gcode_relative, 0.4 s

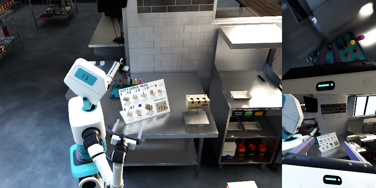R 275 -287 443, 43 90 -7, 87 -43 -23, 128. L 479 781 132, 26 31 -91, 77 -64 -1, 24. Base. Camera 72 -1355 1397, 21 80 -56, 96 -28 -4

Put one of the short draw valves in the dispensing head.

T2 G91 G1 X-0.5 Y-23.8 Z69.5 A-0.4 B-0.2 C-2.2 S0.0
